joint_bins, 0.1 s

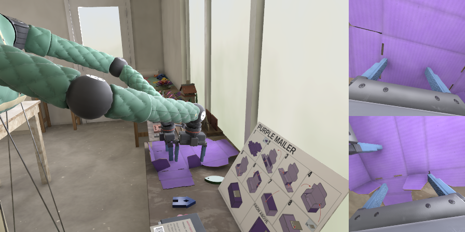R joints 69 14 -95 63 81 -78 -48, 865 6 53, -14 -2 -99, 98 15 -14, 106. L joints 65 34 -97 87 69 -69 65, 779 150 15, 0 0 -100, 14 -99 0, 100. Torso joints 868. Base. Camera 778 -1000 560, 3 96 -29, 100 -4 -4

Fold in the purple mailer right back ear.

128 130 128 132 128 127 130 242 128 128 128 128 128 128 128 234 128 128 128 128
